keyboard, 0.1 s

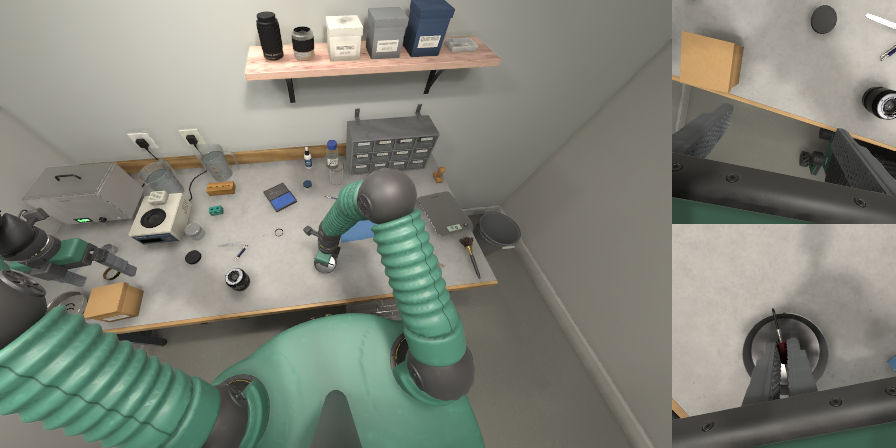R -44 824 344, -11 99 3, 30 0 95, 10. L -592 559 193, 0 100 0, 98 0 22, 110. Camera 848, 0 85 53, 100 0 0

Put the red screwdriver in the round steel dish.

R> f1 x2
